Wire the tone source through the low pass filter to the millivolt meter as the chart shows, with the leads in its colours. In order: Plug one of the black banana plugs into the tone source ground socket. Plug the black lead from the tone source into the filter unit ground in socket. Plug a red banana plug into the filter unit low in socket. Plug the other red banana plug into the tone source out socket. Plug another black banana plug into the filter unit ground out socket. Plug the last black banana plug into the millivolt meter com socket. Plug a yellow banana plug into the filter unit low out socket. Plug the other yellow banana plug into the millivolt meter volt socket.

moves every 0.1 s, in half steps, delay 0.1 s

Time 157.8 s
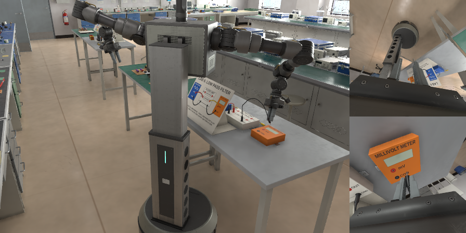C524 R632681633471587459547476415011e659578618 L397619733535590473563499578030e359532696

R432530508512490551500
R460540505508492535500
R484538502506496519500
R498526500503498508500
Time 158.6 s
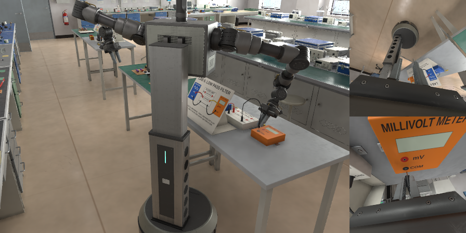C524 R621689634446575462558500418011e658586624 L397619733535590473563499578030e359532696

hold
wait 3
R500504502502500498500
R498510502
R498510500
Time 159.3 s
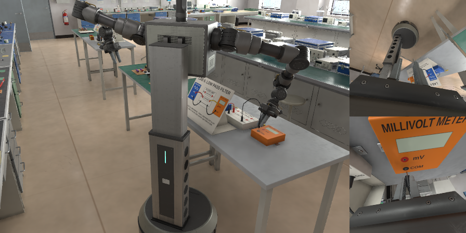C524 R621690634447576463557500418011e658586624 L397619733535590473563499578030e359532696

R500510500
R502510500
R502512500
R500514500
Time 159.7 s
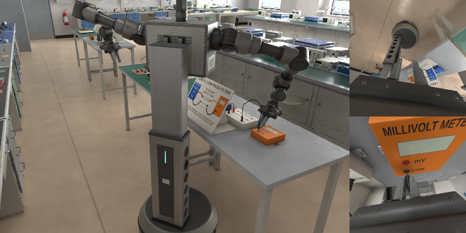C524 R620692634447576463557500418011e658588625 L397619734535590473563499578030e359532696

R500518500502500498500
R502520502
R502518502
R502518502e499504510
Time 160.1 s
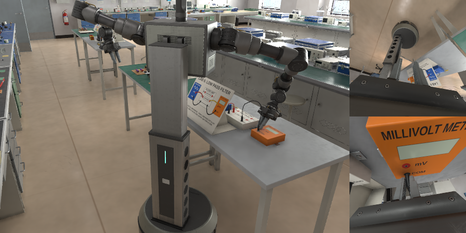C524 R620694634446576463557500418011e658589626 L397619734535589473563499578030e359532696

R502518502
hold
hold
hold
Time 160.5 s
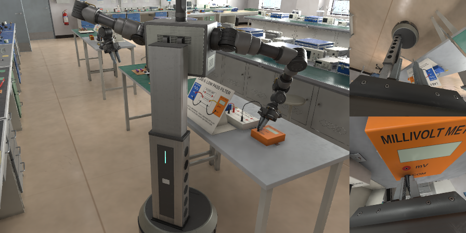C524 R620695634446575462557500418011e657590628 L397619734535589473563499578030e359532696

hold
R502506500
R502500500
R502498500
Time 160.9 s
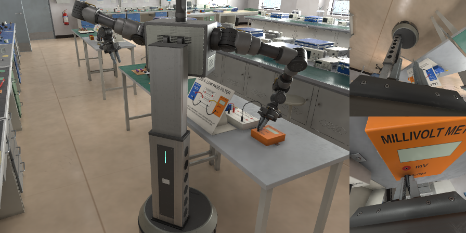C524 R620695634446576463557500418011e658590628 L397619734535589473563499578030e359532696

hold
hold
hold
R502498502500500498510
hold
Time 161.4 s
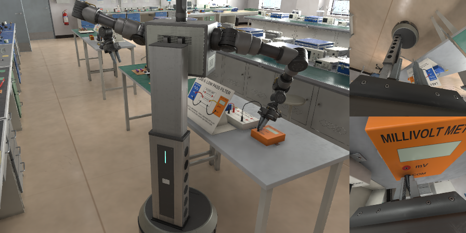C524 R620695634447576463557500418011e658589627 L397619733535590473563499578030e359532696

hold
R500500500
R500496500
R504490503502500500500
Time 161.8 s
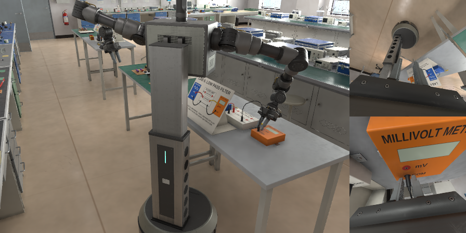C524 R621695634447577463557500418021e658589627 L397619733535590473563499578030e359532696

R509478509504500500500
R516466512506498501500
R518444514512498501509
R520416516524496497500
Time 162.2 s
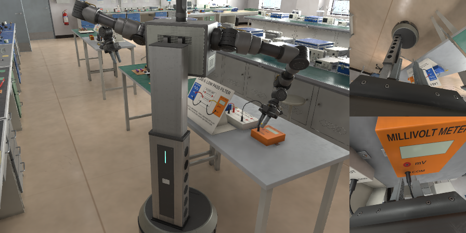C524 R622691635447577465558502418021e658586625 L397619734535590473563499578030e359532696

R517402520534494496500
R511400525538492495500
R505408544542492495500
R498422569545490493500
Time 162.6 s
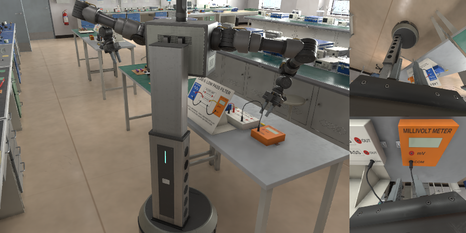C524 R626672640451585481561518423030e658572607 L397619733535590473563499578030e359532696

R491440592547490490500
R485456607549490486500
R483470609548488484500
R481474609548488484500
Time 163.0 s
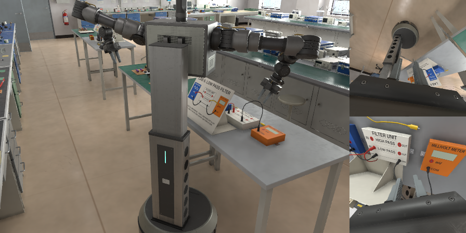C524 R625658658459591508569537438030e655567597 L397619733535590473563499578030e359532696

R479480611548488482500
R477484614546486480500
R477488614544486479500
R477490614542484477500
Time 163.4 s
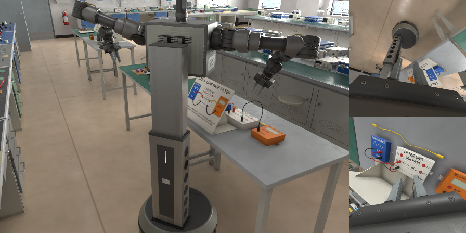C524 R620653681469588535580544460030e657568601 L397619733535590473563499578030e359532696

R475492614538484477500e515520571
R473494614534484478500e514520583
R475496612530484478500
R473498612525482477500
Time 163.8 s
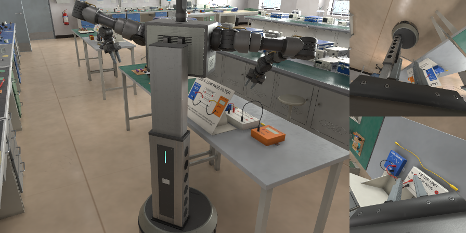C524 R615651705477580555590538481030e660572616 L397619733535590473563499578030e359532696

R473500612524482479500
R473502610522482479500
R471506610518482482500
R471508608514482482500e484520601
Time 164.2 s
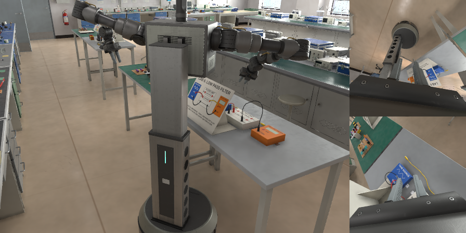C524 R610651729481573566597525500030e660579636 L397619734535590473563499578030e359532696

R471512608514482484500
R471516608512482484500
R470524602508482487500
R470530602507482489500
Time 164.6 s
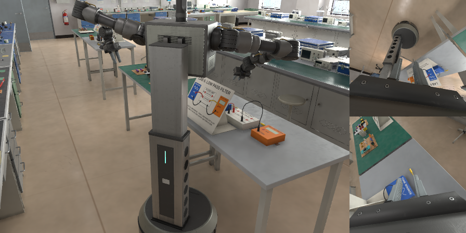C524 R604653752480569570598513515030e655584656 L397619734535590473563499578030e359532696

R473544596507482489500
R476558585505482491500
R480576565505484493500
R485594542503484494500e451550548
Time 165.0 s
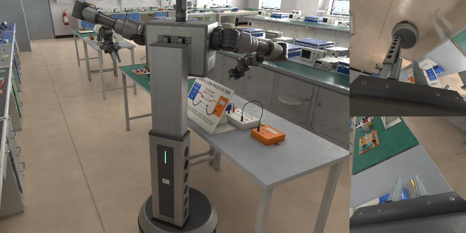C524 R598662772476567570596505528030e646590674 L397619734535590473563499578030e359532696

R492606521501484494500e454554534
R497604508502486496500e456558521
R498592500502490498500e461554513
R498568498502494500500e471540510
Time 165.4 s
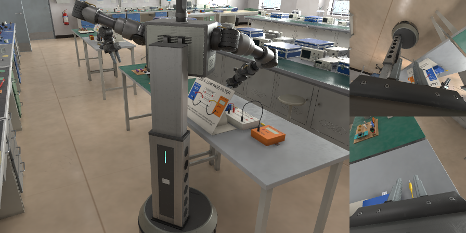C524 R596682779470567568592501539030e636601682 L397619734535590473563499578030e359532696

R500544498
R500530496500498500500
R500514498
hold
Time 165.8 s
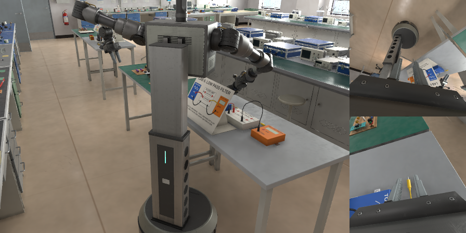C524 R595693779468567567590500543030e631608683 L397619734535590473563499578030e359532696

hold
hold
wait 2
R498512502
R496524502
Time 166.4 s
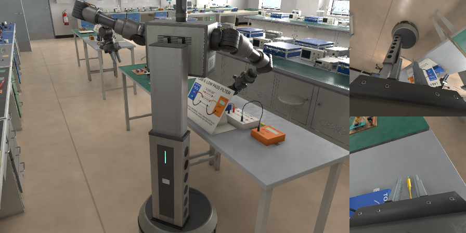C524 R596694778468567567590500543030e631608684 L397619734535590473563499578030e359532696

R493538505500502498500
R491546509
R491550507500502500500
R493542505500502500500
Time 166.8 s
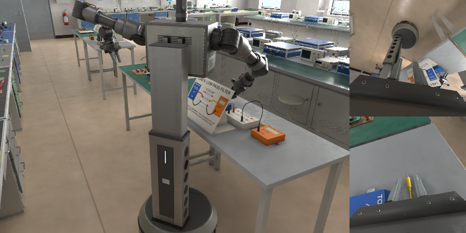C524 R594703780469567567591500542030e625613685 L397619734535590473563499578030e359532696

R496528502
R500514500
hold
R500502500
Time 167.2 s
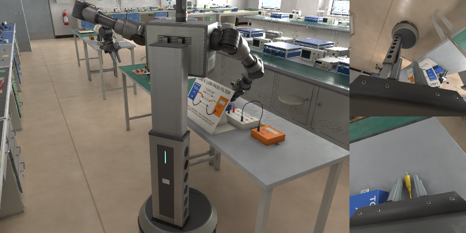C524 R593708780469567568591500541030e620618687 L397619734535590473563499578030e359532696

R500502500500500500470
hold
hold
hold
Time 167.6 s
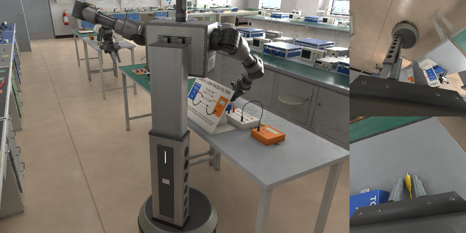C524 R593708780469567568591500541020e620618687 L397619733535590473563499578030e359532696

hold
hold
hold
hold
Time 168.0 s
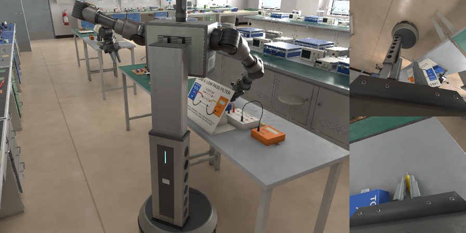C524 R593708780469567568591500541012e620618687 L397619733535590473563499578030e359532696

hold
R502494500
R502484500500502500500
R500464502
R500446500500504500500
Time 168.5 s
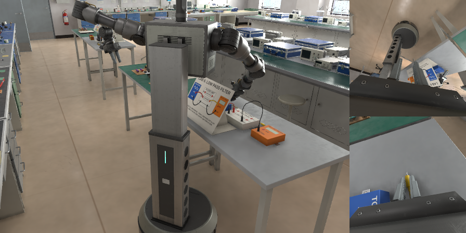C524 R593705780470567568591500540012e621617686 L397619734535590473563499578030e359532696

R502420498500508500500
R501402494498512502500
R504396483497514504500
R508398467497514506500
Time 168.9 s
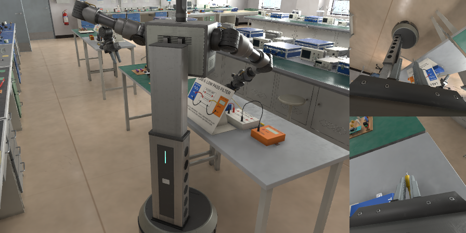C524 R594688779475567570594501534012e631608683 L397619734535589473563499578030e359532696

R512408446497516506500
R515422428493516509500
R518438413491516511500
R521450403487516512500e548456432
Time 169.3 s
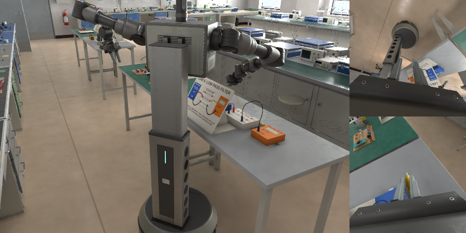C524 R597669767479569570597507522012e644597673 L397619734535589473563499578030e359532696

R520460397483518512500e542454434
R520466395480518515500
R519472391476516517500
R519476391472516517500
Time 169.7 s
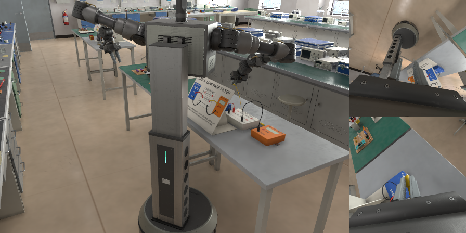C524 R601661745481575564598518508012e654587658 L397619734535589473563499578030e359532696

R519480389466516518500
R519482387460516519500
R519486387454516518500e514448464
R519490387448514518500
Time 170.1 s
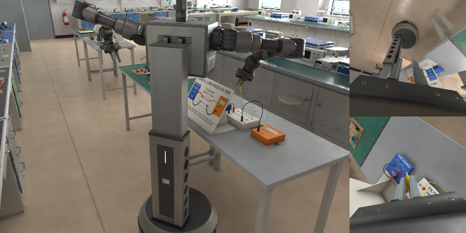C524 R605656721477586546595530490012e659578645 L397619733535590473563499578030e359532696

R517496387442512517500
R515500387439512515500
R517508389437512514500
R517516393437510512500
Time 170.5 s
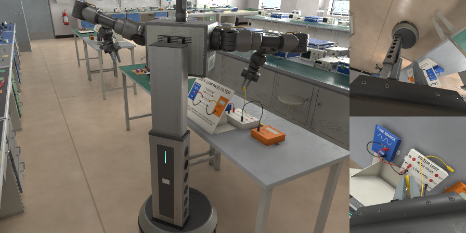C524 R608655697470594512589533469012e660571640 L397619734535590473563499578030e359532696

R514536400435510510500
R512556414436510508500e489526558
R506578437440508505500e480538585
R505592459446506502500e469544607
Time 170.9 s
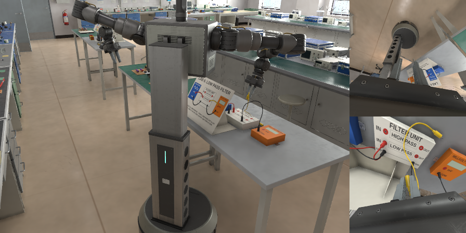C524 R611664677463589472584520450012e659573646 L397619733535590473563499578030e359532696

R503596477454506500500e459558608
R503588490463504496500
R499572492475502497500
R500548496488502497500
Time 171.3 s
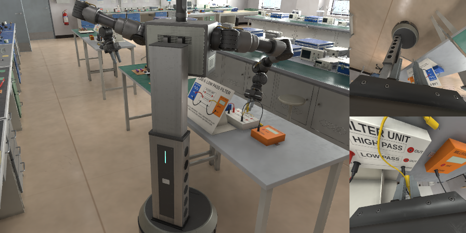C524 R612683673461575447582502443012e651584667 L397619734535590473563499578030e359532696

R500530498
R500518498498500500500
R500508500
hold
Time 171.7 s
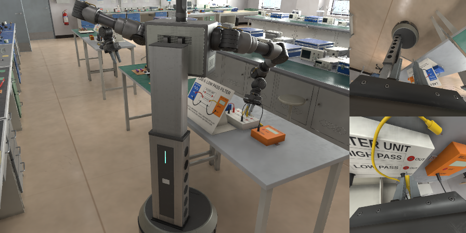C524 R611689673461573444582500442012e647591672 L397619733535590473563499578030e359532696

hold
L500500498
L500500498
hold
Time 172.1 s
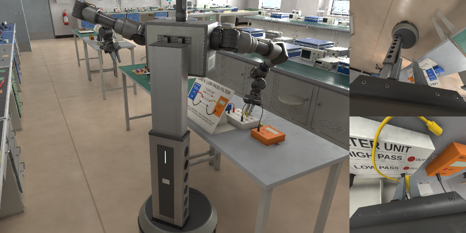C524 R611689673461573444582500443012e646591672 L397619733535590473563499578030e359532696

hold
hold
hold
R502504498504500498500
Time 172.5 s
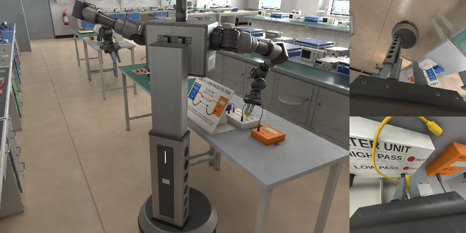C524 R611689673461573444582500443012e647591672 L397619733535590473563499578030e359532696

R504508498505500495500
R502510498
R500510500
R500512502
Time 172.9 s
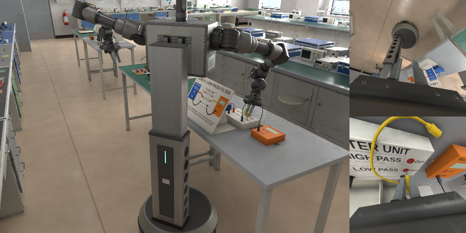C524 R612691672462575446582500442012e647591671 L397619733535590473563499578030e359532696

R500512502
R500514500
R502516500
R502518500
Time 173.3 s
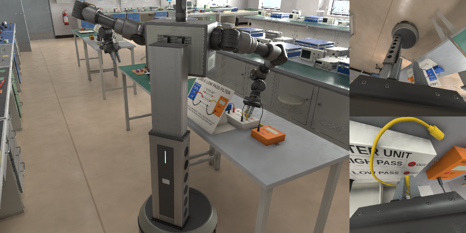C524 R612693673462575446582500442012e646593672 L397619733535590473563499578030e359532696

R502518500
R502518500
R502518500
R502512500
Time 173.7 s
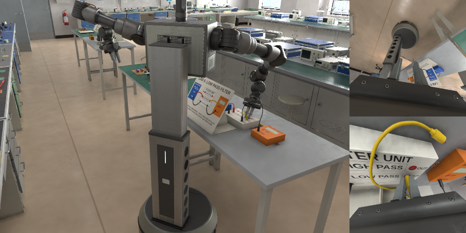C524 R612696673462575445582500442012e645595673 L397619733535589473563499578030e359532696

hold
hold
L504498502
hold
R502506500
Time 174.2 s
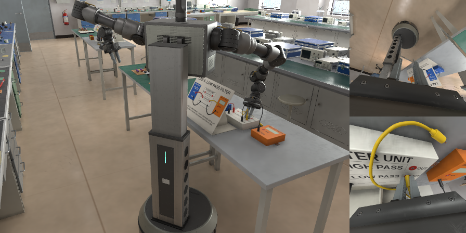C524 R612696673462574445582499443012e645595673 L397619733535589473563499578030e359532696

R502500500
R502498500
hold
hold
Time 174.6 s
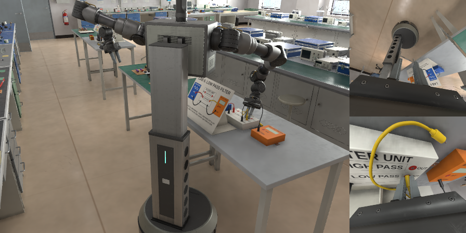C524 R612695673462575446582500442012e645595672 L397619734535590473563499578030e359532696

hold
R502498500500500500510
hold
hold
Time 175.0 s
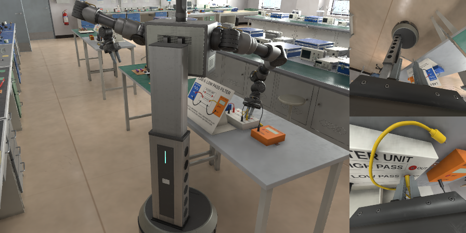C524 R612695673462575446582500442012e645595672 L397619734535590473563499578030e359532696

hold
R500498502
R503492506
R507482509500502496500
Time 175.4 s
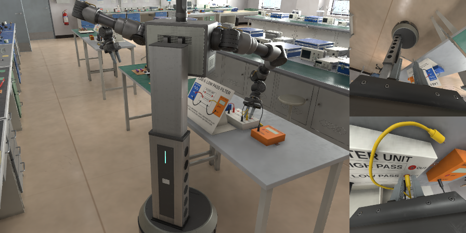C524 R612695673462575446582500442022e645594672 L397619734535590473563499578030e359532696

R512468513497506492500
R514452516494514483500
R512438517488524471500e513446507
R512432513488530463503e515436504
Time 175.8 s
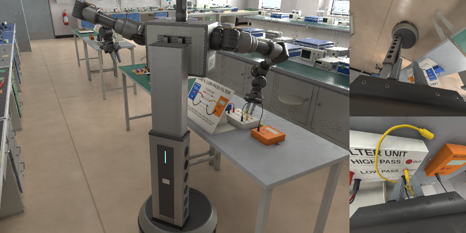C524 R614687676465577446577490437022e647590672 L397619734535590473563499578030e359532696

R509434511487532461500e509434511
R509438509487534459500e505440509
R509440507487536459500e503448510
R511444505487536459500e499448508
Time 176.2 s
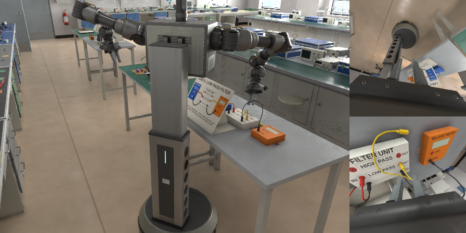C524 R617673678476581447552465423025e649576674 L397619734535590473563499578030e359532696

R513444505489536459500e499450510
R515446506491538457500e493444513
R519446504491540457500e493446511
R528452501493542457500e495442507
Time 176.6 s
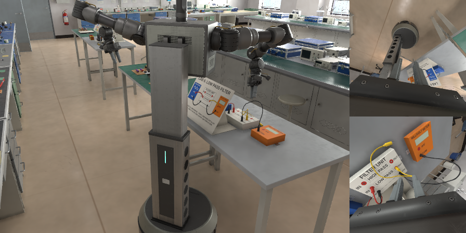C524 R620661679486583446516448416025e649565675 L397619734535590473563499578030e359532696

R540462495493544455500e498454500
R549482492494544454500e502478496
R551512490494544454500e502506500
R547538488496546454500e499526506
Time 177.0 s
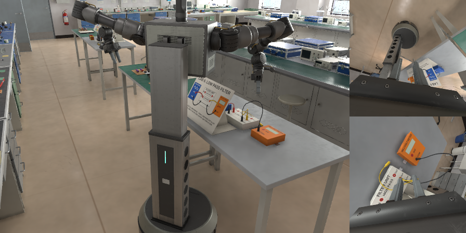C524 R628655678497584445470447421025e649556675 L397619733535589473563499578030e359532696

R535552492496546454500
R524560495499546456500
R514566496501546456500
R508568497501546456500
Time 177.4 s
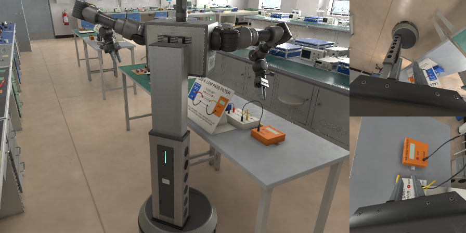C524 R635666677505582443430462439025e648563678 L397619734535590473563499578030e359532696

R504574498501546458500
R504578500501544460500
R504582500501540462500
R502574498502532469500
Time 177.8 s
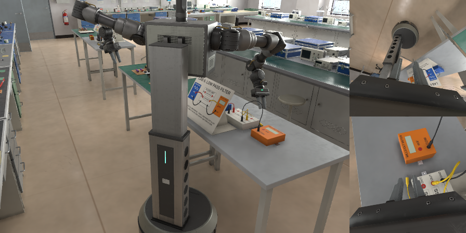C524 R636682676510580440406488467025e644577683 L397619734535590473563499578030e359532696

R500556498502520482500e478542515
R500534500501510492500
R500520500502504496500
R500512500
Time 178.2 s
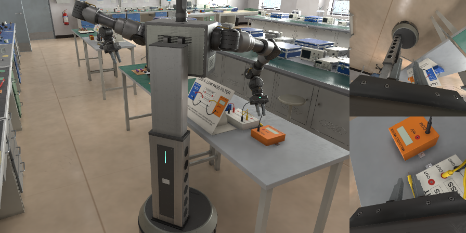C524 R636693676512578439402500481025e638588687 L397619734535590473563499578030e359532696

R500504500
hold
hold
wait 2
R501506512500510502500
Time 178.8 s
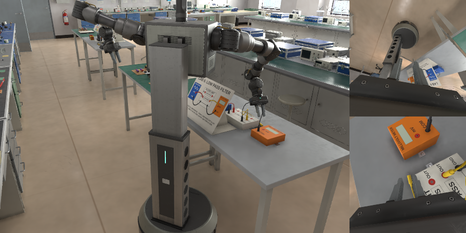C524 R636694676512579440402500481025e638589687 L397619734535590473563499578030e359532696

R503512524500518502500
R502526518500514500500
R501540506
R500544500
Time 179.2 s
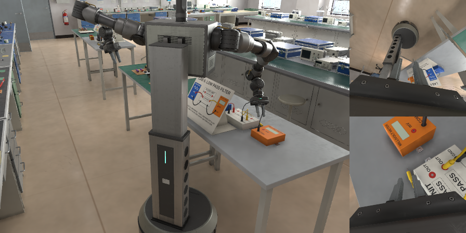C524 R637697679507579439401500489025e636592688 L397619734535590473563499578030e359532696

R500542498
R500534500
R502526500
R504514502
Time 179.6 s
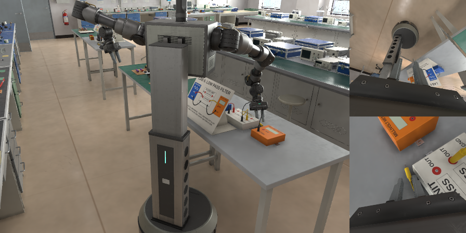C524 R637706679507579439401500489025e631600689 L397619734535590473563499578030e359532696

R508504503
R517500504
R525500503
R527500505
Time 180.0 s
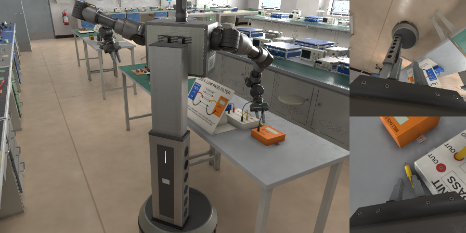C524 R639707680507579439401500489025e630601690 L397619734535590473563499578030e359532696

R525500505e498510496
R515494504
R504486500500500500505
R493470491500506500500
